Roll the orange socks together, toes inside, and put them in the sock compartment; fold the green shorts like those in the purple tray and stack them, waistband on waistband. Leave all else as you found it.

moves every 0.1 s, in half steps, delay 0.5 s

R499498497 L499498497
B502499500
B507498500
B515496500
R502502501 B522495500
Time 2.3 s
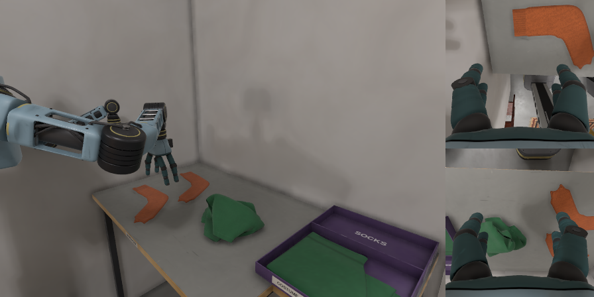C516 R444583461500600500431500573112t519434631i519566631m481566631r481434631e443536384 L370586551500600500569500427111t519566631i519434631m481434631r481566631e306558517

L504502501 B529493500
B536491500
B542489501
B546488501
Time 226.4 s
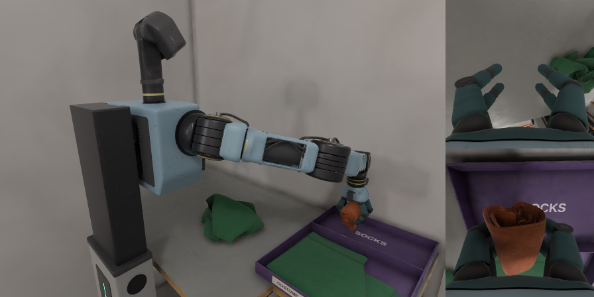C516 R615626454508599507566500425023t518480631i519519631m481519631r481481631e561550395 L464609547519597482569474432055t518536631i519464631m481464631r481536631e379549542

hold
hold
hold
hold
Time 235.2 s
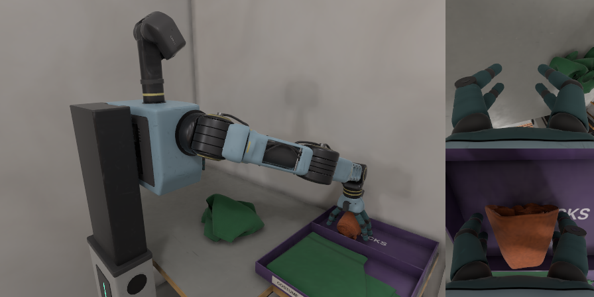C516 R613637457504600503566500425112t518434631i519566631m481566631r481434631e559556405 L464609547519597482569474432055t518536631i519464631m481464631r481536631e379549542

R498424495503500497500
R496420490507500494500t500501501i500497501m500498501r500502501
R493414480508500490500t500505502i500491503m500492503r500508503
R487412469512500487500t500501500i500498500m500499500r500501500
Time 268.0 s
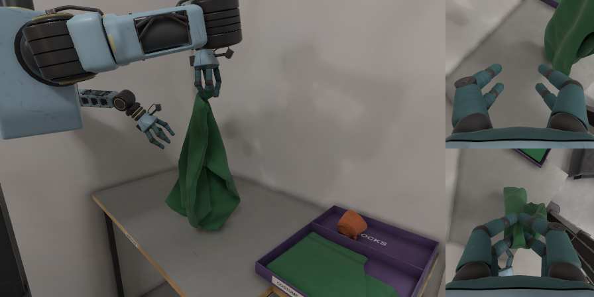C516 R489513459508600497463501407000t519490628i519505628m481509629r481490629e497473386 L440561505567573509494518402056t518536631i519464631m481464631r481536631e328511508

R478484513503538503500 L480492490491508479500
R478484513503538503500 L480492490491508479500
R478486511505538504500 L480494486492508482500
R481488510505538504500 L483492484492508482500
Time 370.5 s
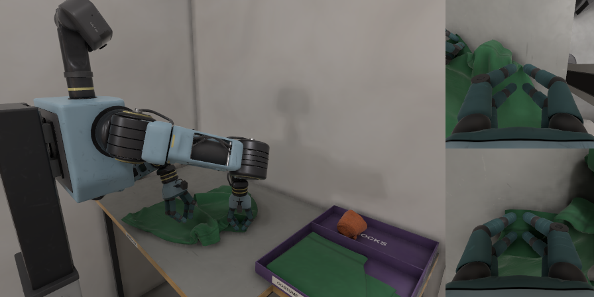C516 R514639468500600500400500508009t518487631i519513631m481512631r481488631e515550399 L464617447532592478428509431009t518513631i519487631m481487631r481513631e378597476

R511502504501488498500
R517502505501484496500
R521504506500482496500
R523504507500480496500t500500501
R522502509500478496500
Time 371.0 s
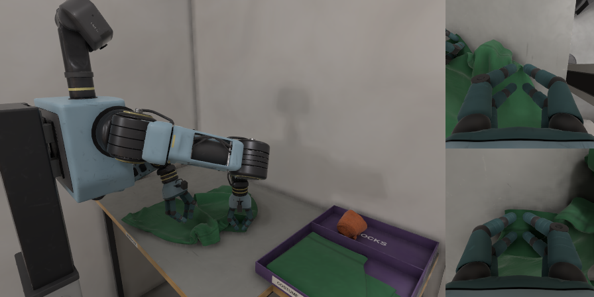C516 R514639468500600500400500508009t518487631i519513631m481513631r481487631e515550399 L464617447532592478428509431009t518513631i519487631m481487631r481513631e378597476

R524502510500478496500r500499501
R525504512500476496500
R527504513500476496500t500499500
R527502513500474494500
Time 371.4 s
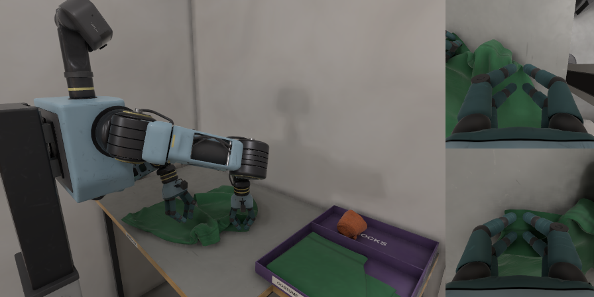C516 R516639469501600501400501500009t518487631i519513631m481513631r481488631e515550400 L464617447532592478428509431009t518513631i519487631m481487631r481513631e378597476

R526502515500474494500t500498500
R526502517500474494500
R526502521502476494500
R525502523503478493500
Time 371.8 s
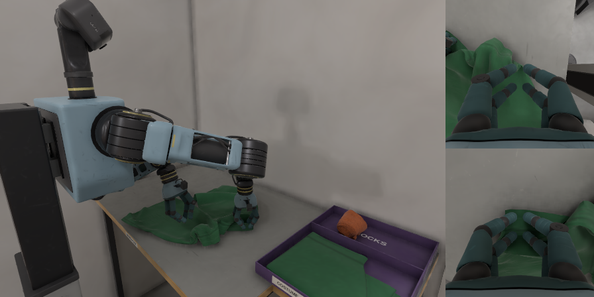C516 R520639471503600501401503487008t518488631i519513631m481513631r481487631e514550402 L464617447532592478428509431009t518513631i519487631m481487631r481513631e378597476

R523502522503482493500
R523500522503484493500
R523500522503484493500t500501500r500500499
R523500522504484491500i500499501
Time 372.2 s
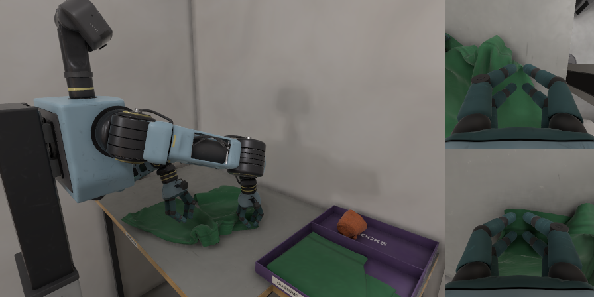C516 R524639473505600502404506473010t518487631i519513631m481513631r481487632e513550404 L464617447532592478428509431009t518513631i519487631m481487631r481513631e378597476

R523500522504484491500
R522500522504486491500
R522500522503486493500
R520500519503486493500
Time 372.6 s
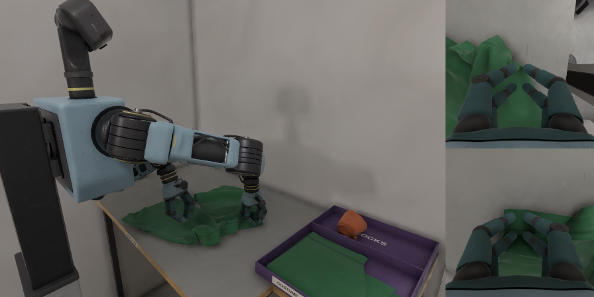C516 R529639477508600504408509463010t518486631i519513631m481513631r481487632e512551407 L464617447532592478428509431009t518513631i519487631m481487631r481513631e378597476

R519500518503486493500i500501500
R519500516503488493500
R517500516502488494500i500501499
R517500516502490494500m500499500
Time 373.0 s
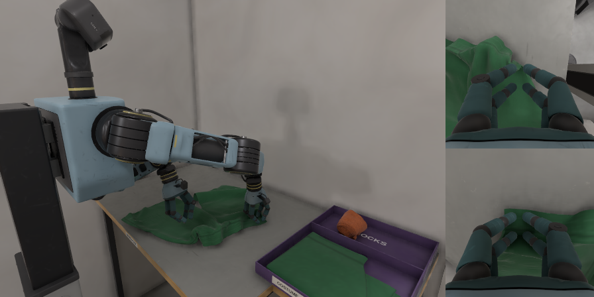C516 R533639481512599507412514455008t518487631i519512632m481513631r481487631e511551409 L464617447532592478428509431009t518513631i519487631m481487631r481513631e378597476

R516500515502490494500
R514498514502492494500
R507498509501494496500
Rm500501500
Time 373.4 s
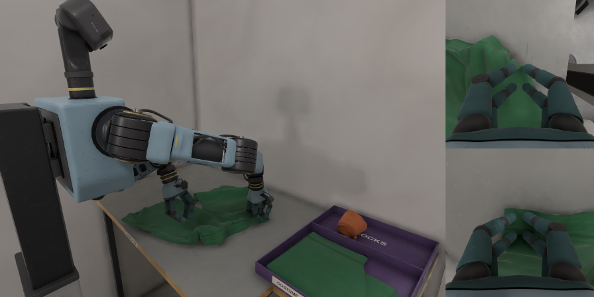C516 R536638484514599509416517449008t518487631i519512632m481513631r481487631e509551412 L464617447532592478428509431009t518513631i519487631m481487631r481513631e378597476

hold
hold
L490500509502500501500t500502500i500498500m500498500r500502500
L483504521503500503500t500504500i500496500m500496500r500504500
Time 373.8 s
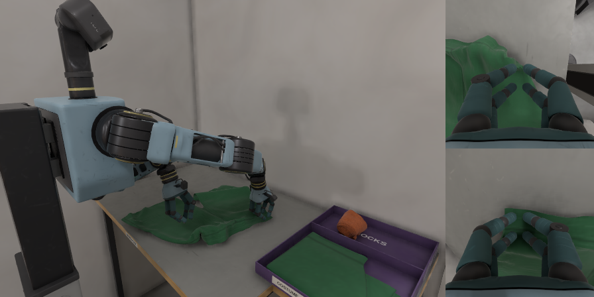C516 R539638486516598511419520444009t518487631i519513631m481512631r481487631e508552414 L464617447532592478428509431009t518513631i519487631m481487631r481513631e378597476

L477506532504500506500i500496500r500504500
L473506535504500506500t500505500i500495500m500495500r500505500
L473506536504500506500
L471506536506498507500t500505500i500495500m500495500r500505500
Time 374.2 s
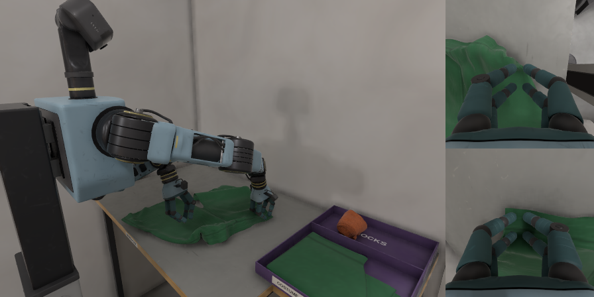C516 R539638487517598512420521443009t518487631i519513631m481513631r481487631e507552415 L464617447532592478428509431009t518513631i519487631m481487631r481513631e378597476

L470506538506498507500t500503500
L469508539506498507500t500505500i500495500m500495500r500505500
L468508541506500507500i500496500m500496500r500504500
L466508542506500507500t500505500i500495500m500495500r500505500
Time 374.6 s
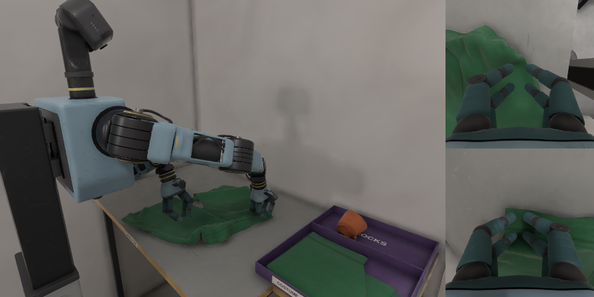C516 R539638487517598512420521443009t518487631i519513631m481513631r481487631e507552415 L460618452529594480427508432019t518518631i519483631m481483631r481517631e376597478

L465510544507500509500t500504500i500495500m500495500r500505500
L463510545507500509500t500505500i500495500m500495500r500505500
L461510549507500509500t500504500i500495500m500495500r500505500
L460510551507500509500t500505500i500495500m500495500r500505500
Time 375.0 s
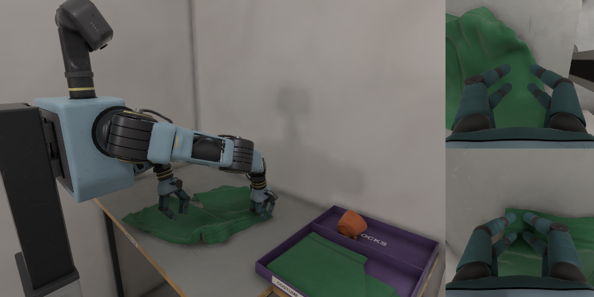C516 R539638487517598512420521443009t518487631i519513631m481513631r481487631e507552415 L455619459526595483428508431029t518523631i519478631m481478631r481522631e372597481

L460510551507498509500t500505500i500494500m500494500r500506500
L458512552507498509500t500505500i500495500m500495500r500505500
L454512555507500509500t500505500i500494500m500494500r500506500
L451512558507500509500t500505500i500494500m500494500r500506500
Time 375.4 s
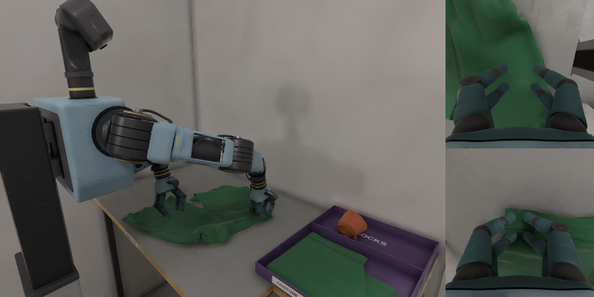C516 R539638487517598512420521443009t518487631i519513631m481513631r481487631e507552415 L450621466522597486427507432040t518529631i519472631m481472631r481528631e368596485

Rm500500501 L450510562507500509500t500506500i500493500m500494500r500507500
L446508565505500509500t500505500m500495500
L445508568505500509500t500506500i500494500m500494500r500506500
L443508568505500509500t500505500i500494500m500494500r500506500
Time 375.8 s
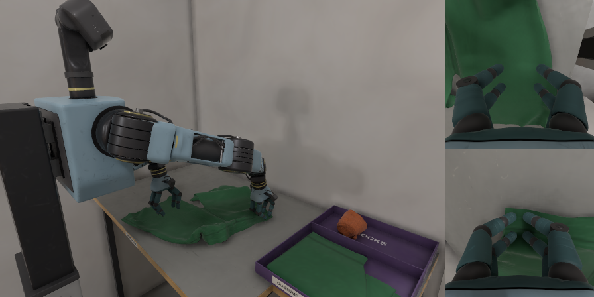C516 R539638487517598512420521443009t518487631i519513631m481513631r481487631e507552415 L443623475517598490428505431052t518534631i519466631m481466631r481534631e363594488

L445508567505500509500t500505500i500494500m500494500r500506500
L450508562505498509500t500505500i500494500m500494500r500506500
L454510557505498509500t500505500i500495500m500495500r500505500
Rm500500499 L457510549505500509500t500506500i500494500m500494500r500506500
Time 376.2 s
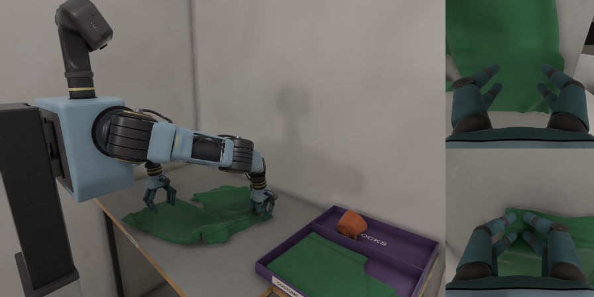C516 R539638487517598512420521443009t518487631i519513631m481512631r481487631e507552415 L434624485512599493427504432065t518541631i519460631m481460631r481540631e355591492

L463512543506500507500m500495500
L469512535506500507500t500505500i500495500m500494500r500505500
L476514527506500507500
L481514520504500506500t500503500i500496500m500496500r500504500
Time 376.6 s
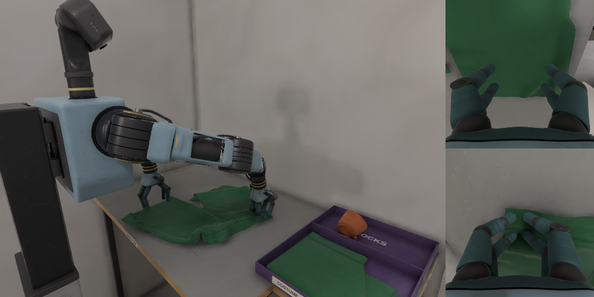C516 R539638487517598512420521443009t518487631i519513631m481512632r481487631e507552415 L425626496508600495427502431078t518547631i519453631m481453631r481547631e347586497

L487516512504500506500
L493522508
Rm500501501 L497536501
L498546499
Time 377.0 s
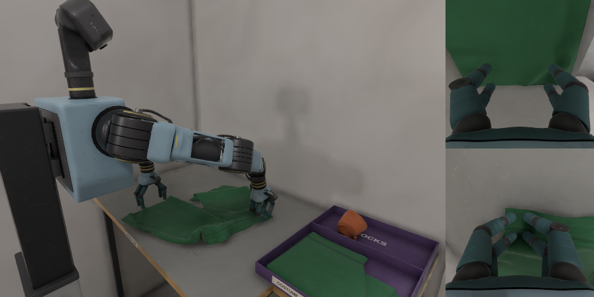C516 R539638487517598512420521443009t518487631i519513631m481512631r481487631e507552415 L419628503504600498427501431089t518553632i519448631m481447631r481552632e342583499

L499540497
hold
hold
hold
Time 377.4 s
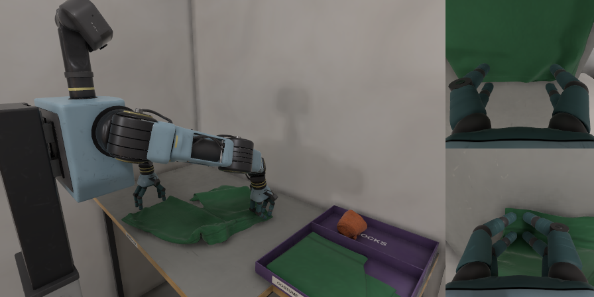C516 R539638487517598512420521443009t518487631i519513631m481512631r481487631e507552415 L417631506501600500427500431094t518555632i519445631m481444631r481555632e341582499

hold
hold
hold
hold
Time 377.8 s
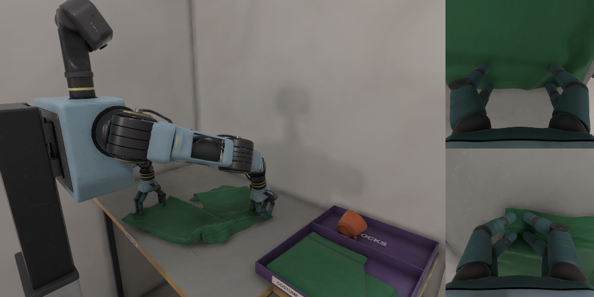C516 R539638487517598512420521443009t518487631i519513631m481513631r481487631e507552415 L417637506500600500427500431094t518555632i519445631m481444631r481555632e341583498

L501498498
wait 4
L499502497
L499504497
L499506497
L501508498
Rm500501500 L500508500
L500508500
L498508499
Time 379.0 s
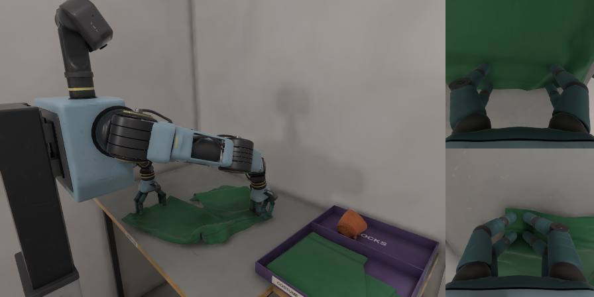C516 R539638487517598512420521443009t518487631i519513631m481513631r481487631e507552415 L417637506501600500427500431094t518555632i519445631m481444631r481555632e341583498

L499508497
L499508497
L499500497
hold
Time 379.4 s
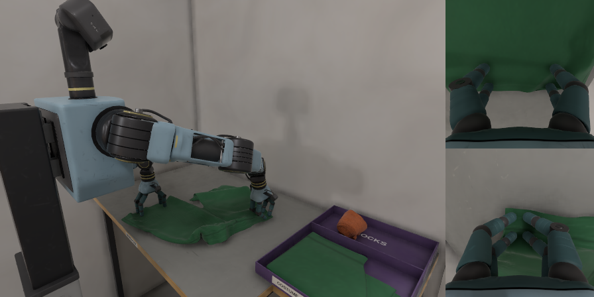C516 R539638487517598512420521443009t518487631i519513631m481513631r481487631e507552415 L417638506500600500427500431094t518555632i519445631m481444631r481555632e341583498

Lt500501499r500501499
hold
Li500499499
hold
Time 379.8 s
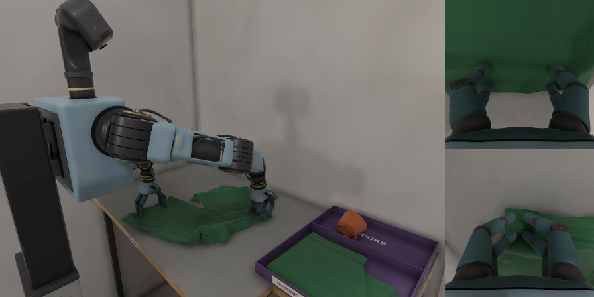C516 R539638487517598512420521443009t518487631i519513631m481513631r481487631e507552415 L417639506500600500427500431095t518555632i519444631m481444631r481556631e341583498

hold
R498500499 L497500501
R499502504500498500500 L494502504m500499499
R498502506m500500501 L490502509
R497504507m500500501 L487502510i500500501
R496504509501498498500m500500501 L487502512t500500501r500500501
R496504511501496498500m500501500 L486502514
R496502511 L485504516i500501500m500501501r500499501
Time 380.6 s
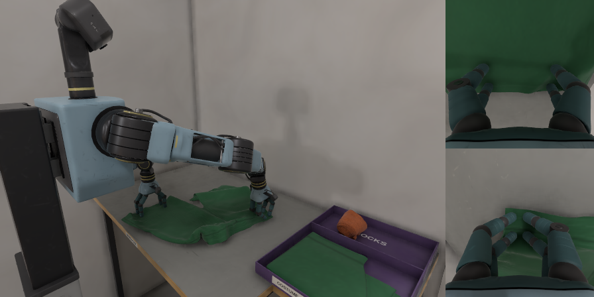C516 R539638487517598512420521443009t518487631i519513631m481513631r481487631e507552415 L417639506501600500427500431096t518556631i519444631m481444631r481556631e341583498

R493502512500496500500i500500501 L485504516t500499500
R493502512500496500500m500503501 L483504517i500501500
R492502514501496498500 L482504519i500501500
R495502513501496498500 L480504518
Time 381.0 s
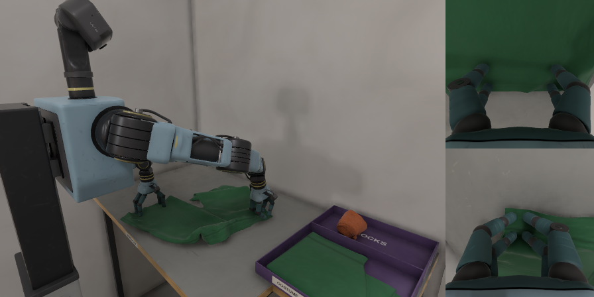C516 R539639489517598512421521442009t518487631i519513631m481511631r481487631e506553416 L416639507501600500427500431097t518557631i519443631m481443630r481557631e340582498

R494502515501496498500 L480504518m500502500r500498500
R494504515501496498500m500503502 L480504518
R494502515501496498500i500502501 L481504520
R494502515 L480504518
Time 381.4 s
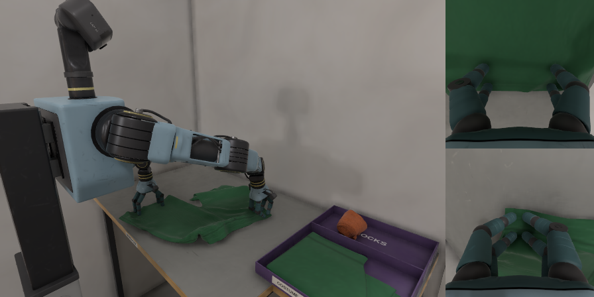C516 R538639491516598513422521441008t518487631i519512631m481511630r481487631e504553418 L413639510501600500427500431096t519556631i519444631m481443631r481557631e338580499

R495504513500496500500i500502500m500504501 L482504519
R494504510500496500500 L483504517
R494504510 L483504517501498503500
R494502510501496498500 L483504515m500501501
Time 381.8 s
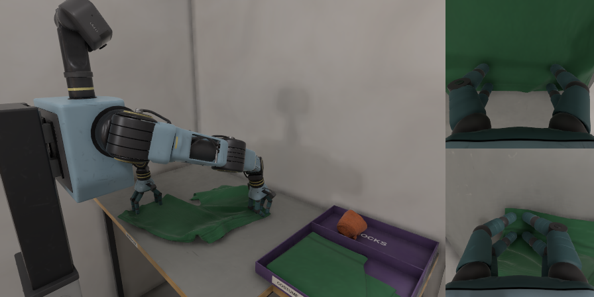C516 R538639493517598514424522439008t518487631i519512631m481512631r481487631e503554420 L410639513501600500427500431095t519556631i519444631m481444631r481556631e335578500

R494502510 L483504515
R494504510501496498500 L486504514500500500500m500501501
R494504509 L486504514
Rm500503502 L489504511
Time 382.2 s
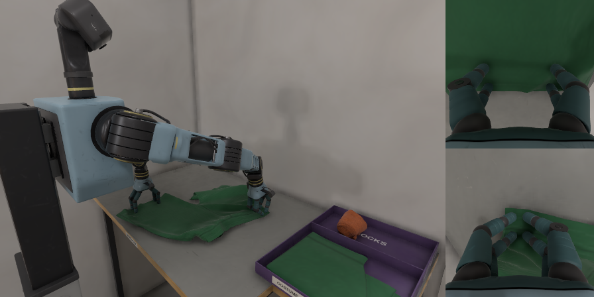C516 R537639495517598514425522437009t518487631i519513631m481512631r481487631e500554423 L408639516501600500427500431095t519556631i519444631m481444631r481556631e333576500

R497502503 Lr500500501
L495504502
R500504500
Ri500500501
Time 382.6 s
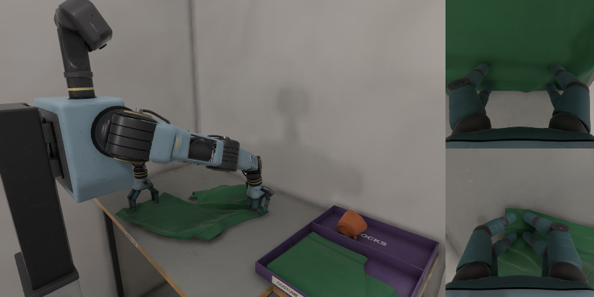C516 R536638497517597515426522436009t518487631i519513631m481513631r481487631e498554425 L406639518500600500428500431096t519556631i519444631m481443631r481555631e332574501

Li500501501
Lt500501500m500502500r500501500
R499502497t500499500i500501500m500504501 L498500499t500499500i500502500
R499492497498498499500 L500480500t500493501i500512501m500511502r500491501
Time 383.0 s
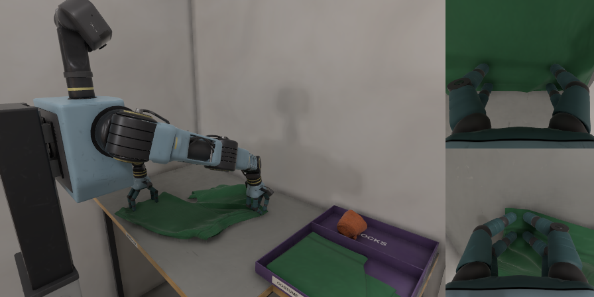C516 R536638498517597515427522436009t518487631i519513631m481512631r481487631e497555426 L405639519500600500427500431095t519556631i519444631m481443631r481556632e331573501

R501482498t500498500i500502500m500505501r500499500 L502460501t500484501i500525501m500523502r500477501
R501476498497498501500t500499500i500502500m500505501 L506448502t500474500i500540497m500539498r500460498
R499476497t500498500i500502500r500497501 L512448503500498500500t500473497i500539493m500540493r500460493
R497478497m500500499 L519456506500494500500t500511499i500483499m500485498r500515498
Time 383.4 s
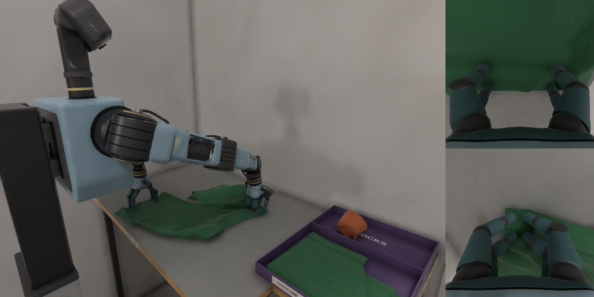C516 R536638498517597515427522436009t518487631i519513632m481513631r481487631e497555426 L404639519500600500427500431096t519556631i519444631m481443631r481556632e331573501

R497482497t500497500i500503500m500501499r500496500 L530462510500492500500t500507500i500484501m500485500r500515500
R500486496 L546466519500490500500t500518500i500471501m500472501r500528501
R499488497500498500500t500496500i500504500m500502500r500496500 L561470526500488500500t500499499i500494499m500495499r500505499
R497490497m500502500 L578472531500488500500t500505499i500492499m500492499r500508499
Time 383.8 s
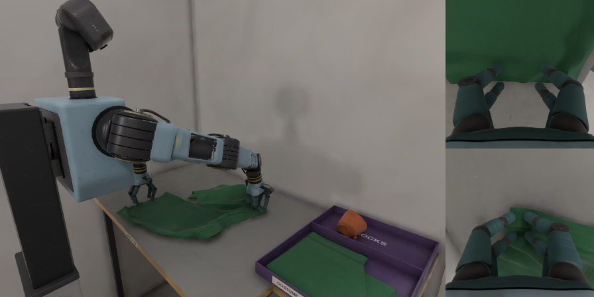C516 R536636498516598514427522435012t518486631i519515631m481517632r481487631e498553425 L405634520500600500428500431046t519535632i519473632m481471632r481528633e330572503

R497490497t500496500i500504500m500504500r500496500 L589474536502488501500t500501500i500498500m500498500r500502500
R498490495 L597478539502488501500i500498500m500498500r500502500
R498490495t500496500i500504500m500505500r500495500 L600482540503486499500t500498500i500502500m500502500r500498500
R498492495499498502500m500503500 L599488537501486498500t500492500i500511500m500511500r500489500
